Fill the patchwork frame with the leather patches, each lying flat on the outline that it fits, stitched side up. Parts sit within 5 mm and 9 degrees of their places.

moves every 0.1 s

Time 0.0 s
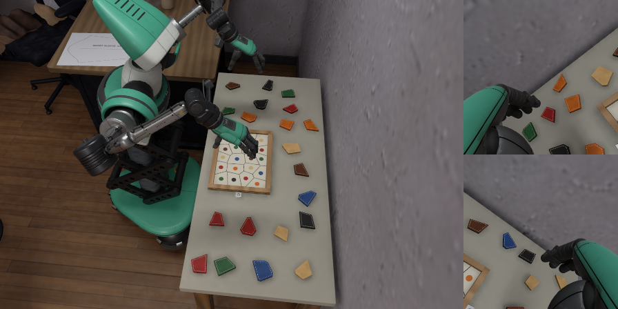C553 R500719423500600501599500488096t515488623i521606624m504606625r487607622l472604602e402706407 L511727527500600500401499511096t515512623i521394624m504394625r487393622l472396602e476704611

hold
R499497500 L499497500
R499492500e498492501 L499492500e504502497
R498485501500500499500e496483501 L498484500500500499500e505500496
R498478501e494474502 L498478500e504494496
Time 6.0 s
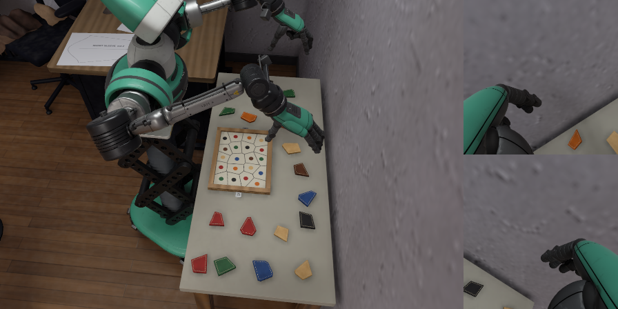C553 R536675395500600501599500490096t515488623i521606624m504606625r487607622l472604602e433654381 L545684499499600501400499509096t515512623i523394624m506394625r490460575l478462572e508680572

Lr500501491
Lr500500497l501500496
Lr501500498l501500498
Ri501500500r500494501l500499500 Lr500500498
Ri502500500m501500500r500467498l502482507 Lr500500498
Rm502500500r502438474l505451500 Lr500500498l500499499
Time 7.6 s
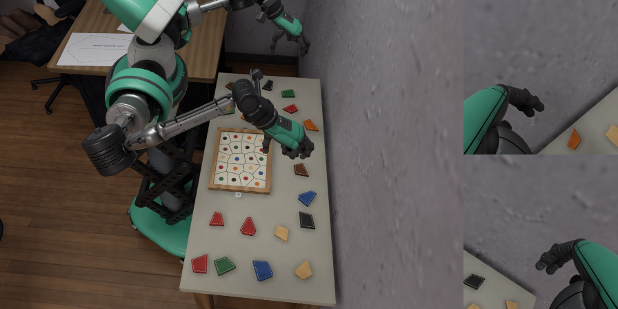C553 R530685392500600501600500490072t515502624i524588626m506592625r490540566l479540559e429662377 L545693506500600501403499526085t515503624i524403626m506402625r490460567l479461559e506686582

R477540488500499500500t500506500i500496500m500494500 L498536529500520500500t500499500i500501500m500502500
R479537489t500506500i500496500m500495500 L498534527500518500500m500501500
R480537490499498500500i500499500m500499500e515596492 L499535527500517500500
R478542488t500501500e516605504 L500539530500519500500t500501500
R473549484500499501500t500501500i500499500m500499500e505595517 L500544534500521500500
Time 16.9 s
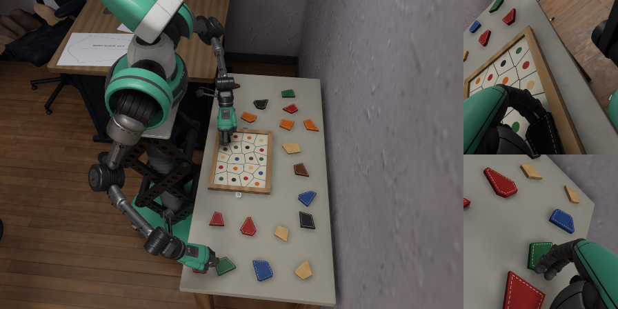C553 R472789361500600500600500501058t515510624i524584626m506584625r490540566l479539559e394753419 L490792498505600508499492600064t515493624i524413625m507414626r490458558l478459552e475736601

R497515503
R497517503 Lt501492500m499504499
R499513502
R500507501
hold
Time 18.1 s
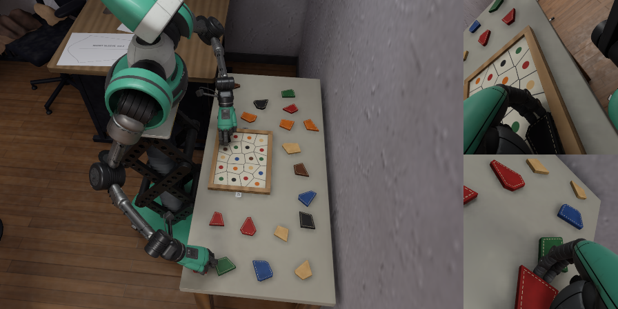C553 R472795362500600501600500501049t515515624i524579626m506579625r490540566l479539559e394754421 L490792498504600509499491600067t516494624i524412625m506412626r490458558l478459552e475736601

R499500499t500504500i500495500m500495500 L500496500t500502500i500498500m500498499
Rt500499500i500498500m500499500 L500491500t500503500i500497500m500497500
R500500500t500504500m500499500r500500499 L500485504500501500500t500503500i500496500m500496500r500500502l500501502
Rt500508499i500497499m500498499r500500497l500501498 L500481511499503500500m500497500
Rl501500497 L502480522499507500500r500501506l501502503
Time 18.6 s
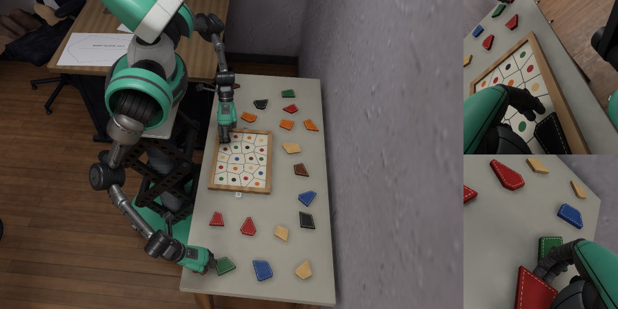C553 R472795362500600501600500501047t515515624i524577625m506577625r490540564l479539558e394754421 L490786501505600508502492600075t516497624i524408625m506408625r490459560l478459554e475734603

Rt500509499i500496499m500497499r500500497l501501497 L503480533499510501500t499501500l501501503
R500498500m500496500r500500497l501501498 L504483545500513501500r500501505l500500502
R500494500r500500497l500500498 L505488556499515501500r500500502l500500502
R501488504500499500500t501507499i499496500r500500497l500500498 L505493563499516501500r500500502l500500502
R502483511500497500500 L505497565499516502500
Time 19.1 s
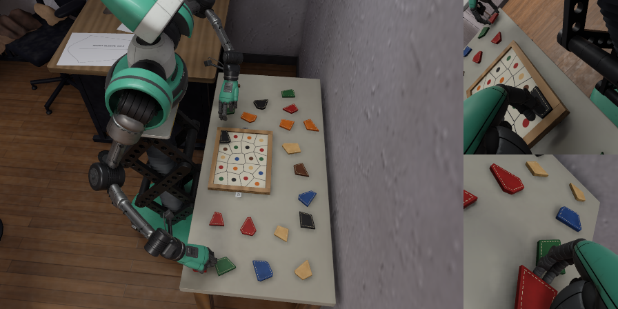C553 R472792363500600501600500502046t515516624i524577625m506577626r490540560l479540554e393754421 L492779526505600504525494597076t515498624i524408625m506408625r490460565l478460558e465714618

R505480522500492499500 L505503565499516502500l500500502
R507479533500488499500m500496499r500501498l500501498 L506511565499516502500
R511480546501484499500 L507515566500516502500l501500501
R513480557501482499500 L506516566500516502500
R515482563501481499500m500497499r500502499 L506515564500516502500
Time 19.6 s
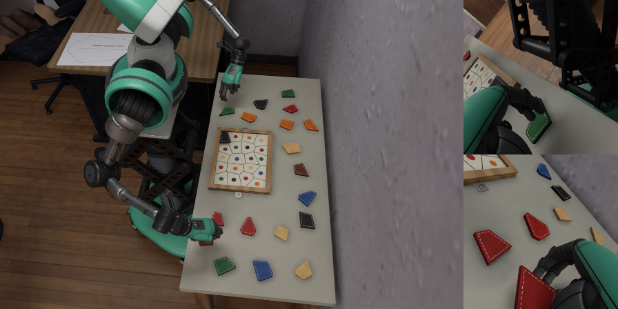C553 R477782384502600501597498526046t515515624i524577625m506577626r490541558l478541552e390752423 L495784558503600501550497586076t515498624i524408625m506408625r490460566l479460559e453699625

R515484565501482499500 L505514560500516502500
R515489566501482499500 L505513552500516502500l500501500
R515495565501481499500 L504512542500515502500
R515499565501481499500e503504504 L503510530500513501500
R515500565502481499500 L502508519501509501500
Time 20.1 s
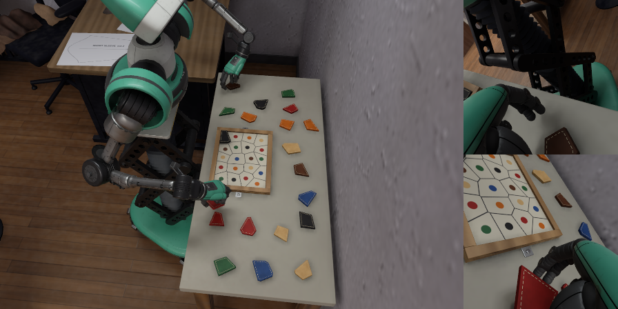C553 R483778413503600501585497552046t515515624i524577625m506577625r490542557l478541552e388752426 L497789579501600499568500573076t515498624i524408625m506408625r490460566l479461559e453698625

R516500565502482499500 L501506510501505501500
R516500565502481499500 L501503504
R516500565502481498500e520510495 L500501501500501500500
R515500565502481498500e526513497
R515500565502482499500e532515498
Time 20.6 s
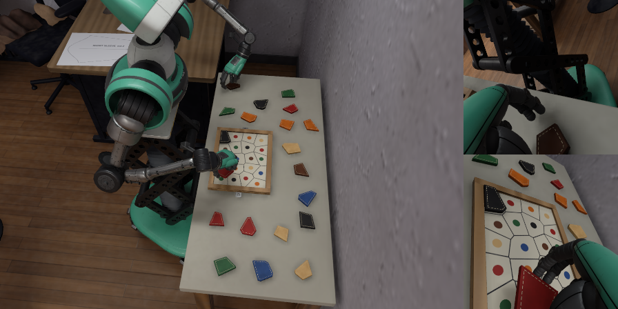C553 R491778448504600505562494578046t515515624i524577625m506577625r490542557l478541552e396756424 L497791582500600500572500569076t515498624i524408625m506408625r490460566l479461559e454700625

R516500565501482499500e538515499
R516501565502482499500e542515504
R516503565502482499500e544514511
R516506563502481499500e544513515 L500500500
R515509560502481499500e543510518
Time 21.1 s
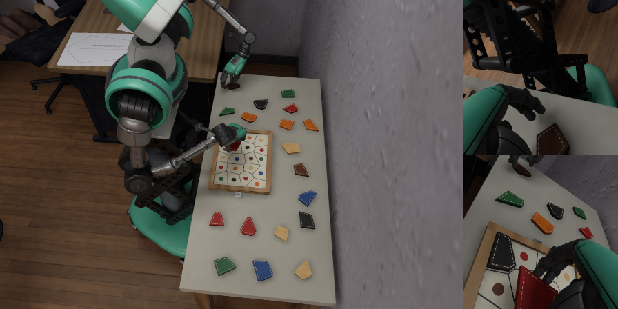C553 R499780480503600507534492594046t515515624i524577625m506577625r490542557l478541552e417764427 L497791582500600500572500570076t515498624i524408625m506408625r490460566l479461559e454700625

R513511553502482499500e541506511
R511511544502483500500e538502502
R508510531502486500500e531499499
R506508519502490500500e519499502
R503506510501494499500
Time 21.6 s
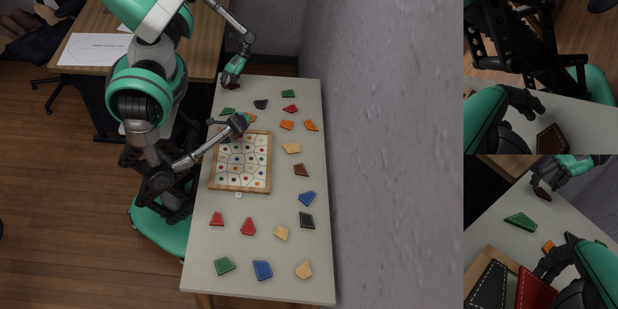C553 R503785497501600510511490599046t515515624i524577625m506577625r490542557l478541552e433765430 L497791582500600500572500570076t515498624i524408625m506408625r490460566l479461559e454700625

hold
R500501501
hold
hold
R500506501501499500500 Lt500495500i500505500m500505500
R499511502501497500500
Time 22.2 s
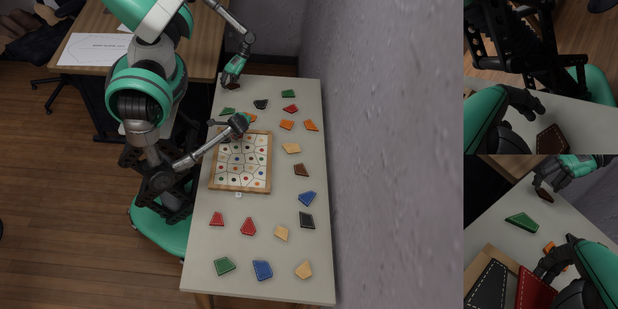C553 R503787498501599510509489599046t515515624i524577625m506577625r490542557l478541552e434765430 L497791582500600500572500570071t515496624i524410625m506410625r490460566l479461559e454700625

R498513502 Li500505500m500505500
R499511501 Li500501500m500501500
R500508500 Lt500494500i500503500m500503500r500500498l500499499
R500505499 Lt500499500i500501500m500501500r500501500l501500500
R499502500 Lt500495500i500503500m500503500r500500499l500500499
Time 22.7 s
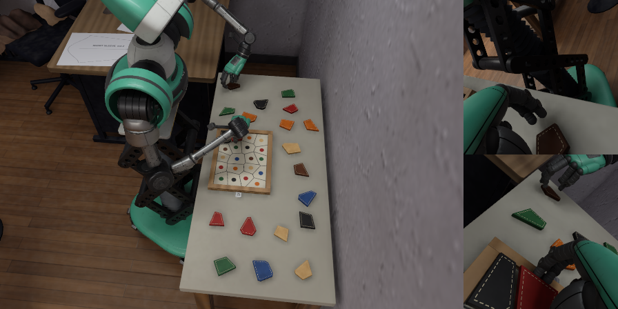C553 R502791499501599511507489599046t515515624i524577625m506577625r490542557l478541552e433765430 L497791582500600500572500570062t515491624i524414625m506414625r490460565l479461559e454700625

R498501501 Lt500501500i499500500m501500500r500500501l500500501
Li500499500
Li500499500m500499500
hold
Lt500501500
hold
Rt500504500i500498500m500498500 L500503500t500495500i500505500m500505500
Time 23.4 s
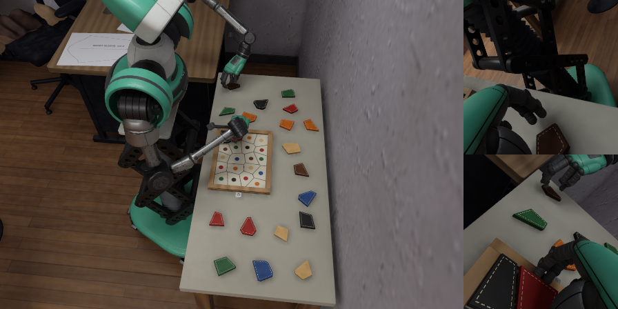C553 R502791499501599510507489599046t515515624i524577625m506577625r490542557l478541552e433765430 L497791582500600500572500570063t515492625i524414625m506414625r490460566l478461560e454700625

Rt500499500i500499500m500499500 L501509501501500499500t500495500
R500499500i500501500m500501500 L501512501i500505500m500505500
Rt500498500i500502500m500502500 L501510501t500496500i500505500m500505500
R500496500t500498500i500503500m500503500 L501506500t500496500i500505500m500505500
R500490500t500497500i500503500m500503500 Lt500496500i500505500m500505500
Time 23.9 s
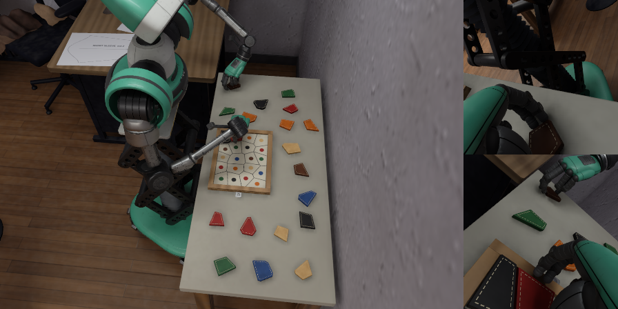C553 R502790499501599511507489599051t515513624i524580626m506579626r490542557l478541552e433765430 L497795582500600501572499569048t515485625i524422625m506422625r490460566l478461560e455702624

R501484496500502500500t500495500i500506500m500507500r500499502l500500502 Lt500496500i500505500m500505500
R504481490500506500500r500499504l500499503 Lt500496500i500505500m500505500
R508481479500511500500i500504500 Lt500501500i500505500m501500500
R512480468499517500500l501498503e490499493 Lt500501500i500506500
R516483455498522500500r500500502l501498503e487499491 Lt500498500i500501500m500501500
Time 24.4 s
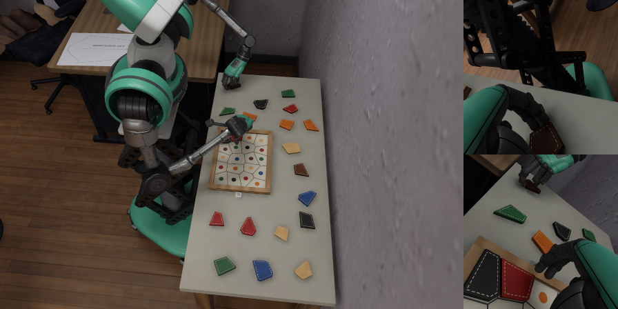C553 R506781489503599510524490596062t515508624i524585626m506586626r490541561l479539556e432765427 L497795582500600500572500570045t515485625i524425626m507424625r490460566l478461560e455702624

R520488445498525501500e486498489 Lt500492499i499503499m499504499r500500499l501500499
R522494438498526501500r500500502l500500502e487497487 L500499501t500491499i499503499m499505499r500500497l501500497
R524497436498526501500r499500502e488496488 L500494500i499504499
R524499436498526501500e491497491 L500488496500501500500r500500497
R524500436498527501500r500500502l500501501e495497493 L500482489500503500500r500500497l501500498
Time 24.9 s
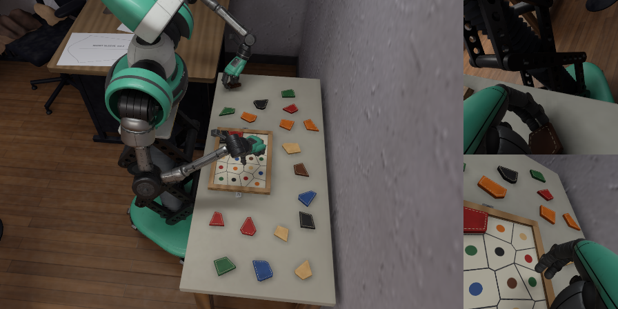C553 R517778459505600506564493576062t515508624i524585626m506586626r490541564l479538559e426763422 L497792581500600501572499569041t515482624i523426625m506426625r490460563l479461557e454701625

R523501436498527501500e499499494 L498481478499506500500l501500498
R524501435498527501500e503499495 L497480467499510501500r500500497l500500498
R524503435499526501500r500499501e507499496 L497480455499512501500i500503500l500500498
R525508435499526501500 L497479444499514501500
R524513436499527502500 L496481437499514502500r500499498l500499498e531527485
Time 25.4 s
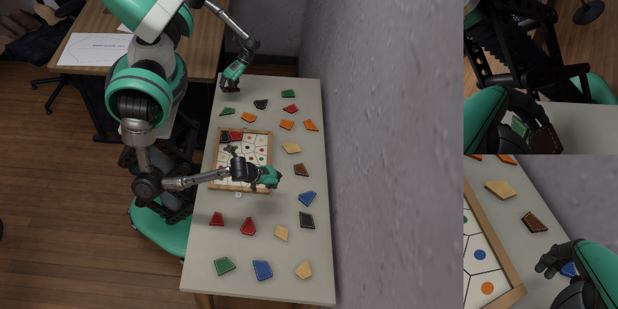C553 R527780430504600503589495545062t515508624i524585626m506586626r490540566l479539559e427762419 L496783564500600499583501556041t515482625i524426625m506426625r490460560l479461554e459706623

R524515436498527502500 L495484435499515502500
R524514437499527501500 L496489436500515502500
R523514441499526501500 L495494435499515502500r500499499l500499499
R520513449499526501500 L495498435499514502500
R516512458499524502500 L495500435499514501500
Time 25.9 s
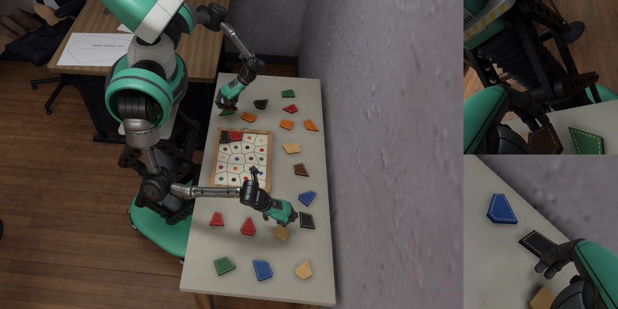C553 R539787398501600501600499496062t515508624i524585626m506586626r490540566l479539559e436762418 L493779528495600499595505531041t515482625i524426625m506426625r490459557l478459552e479723607

R511510470499521501500 L496502435499514501500e539525444
R508508481499515501500 L495505435499514501500
R505506491499509500500 L495508437499515502500
R502503496 L495511440499515502500
L496511447499514501500
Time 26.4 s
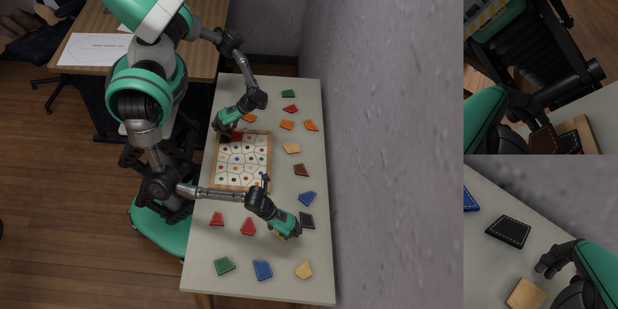C553 R542790390500600500597500477062t515508624i524585626m506586626r490540566l479539559e440761419 L491783497492600500599508506041t515482625i524426625m506426625r490459557l478459552e495734576

L497510457499513501500
R500499501500500500500 L498509469499511501500
L498508480500508501500
L499505490499505500500
L499502496
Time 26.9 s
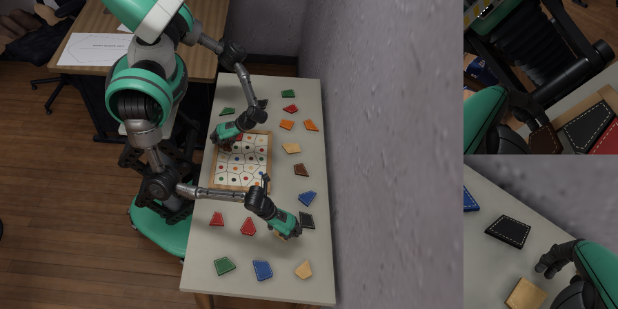C553 R542790390500600500597500477062t515508624i524585626m506586626r490540566l479539559e440761419 L491786485491600501599509491041t515482625i524426625m506426625r490459557l478459552e498736557

hold
hold
hold
L501504501501498500500
L502508502501497500500
L502511502501497500500
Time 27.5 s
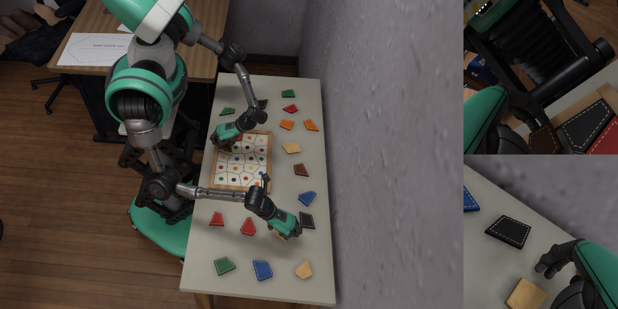C553 R542790390500600500597500477062t515508624i524585626m506586626r490540566l479539559e440761419 L491788485491600501599509493041t515482625i524426625m506426625r490459557l478459552e498736558

L501510501
L500508500
L500505500
L499502501
L499500502
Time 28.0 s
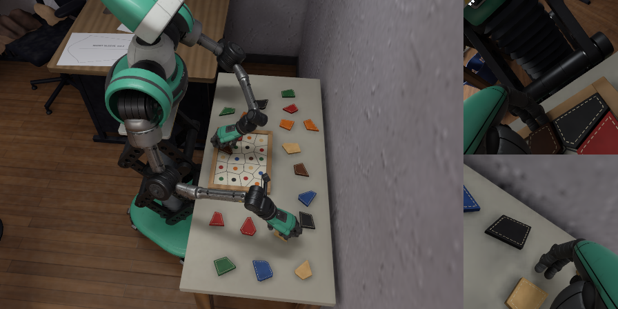C553 R542790390500600500597500477062t515508624i524585626m506586626r490540566l479539559e440761419 L491792485491600502599509494041t515482625i524427625m506426625r490459557l478459552e497738558

Lt499493499r499499500
hold
hold
R500507500t500504500i500498500m500497500 Lt500495499m500503499
R500513501t500506500i500495500m500495500 L500499500t500498500i500501500m500501500
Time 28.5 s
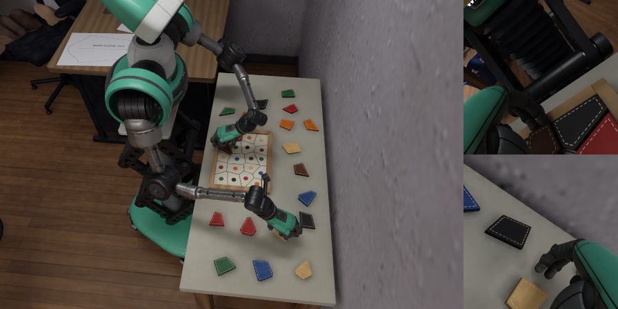C553 R542790390500600500597500477062t515508624i524585626m506586626r490540566l479539559e440761419 L491792486491600502599509494041t514482624i524427625m506426625r490458557l478459552e497738558

R500515501m500495500 Lt501500500i500499500m500499500
R500510501t500505500i500495500m500495500 L500498500t500501500i500498500
Rt500504500i500495500m500495500 L500493500t500502500i500497500m500498500
Rt500504500i500495500m500495500 L500487501t500503500i500497500m500497500
R499501500t500504500i500495500m500495500 L504482503500495499500t500505500i500494500m500494500r500501501l500501501
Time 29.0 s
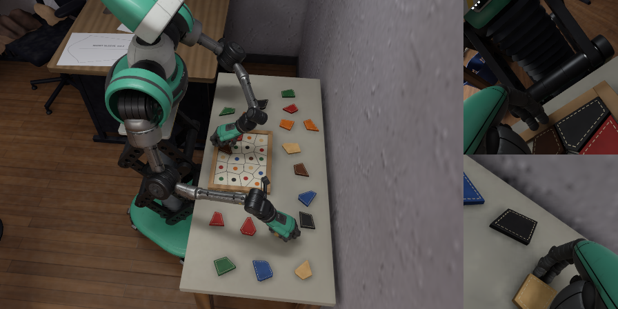C553 R542795391500600500597500477046t515516624i524577626m506578625r490540566l479539559e439762420 L491789486491600501599509494046t514485624i524424625m506423625r489458557l478459552e497737558

Rt500504500i500495500m500495500 L508481507500490499500t501506500i500493500m500493500r500501504l501502503
R499501500500500501500t500499500i500499500m500494500 L515480512500481499500t501504500l501502505e501492527
Rt500503500i500498500m500498500 L521481518500475500500l501501505e498491536
Rt501508499i500497499m500497499r500500497l500500498 L530485523500469499500r500500502
R500500500m500499499l501500497 L535490528500468499500r500500502l500500503
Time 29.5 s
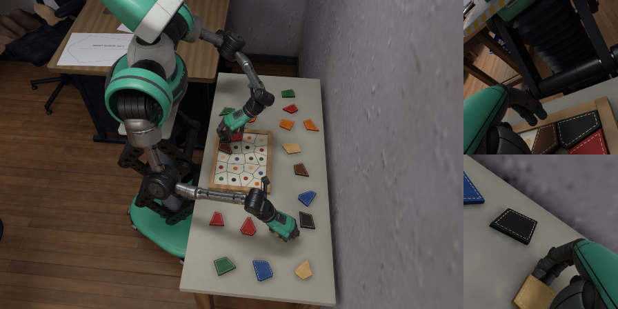C553 R542795391500600500597500478044t515516624i524575626m506575626r490540566l479539559e439762420 L498780491492600499597508522058t515490624i524417625m506417625r490459562l479461557e497733572

R500497500t501509499i500496499m500497499r500500497 L542495533501467499500
R500492500500499500500m500496499r500500497l501501497 L547498536501467499500r500500502
R499485502500495500500i499495500r500500497 L550500538501466499500r500500502
R497481505500489500500r500500497l500500498 L550500539500466499500
R494478508500481499500r500500497l500500498e498496488 L550500539500467499500
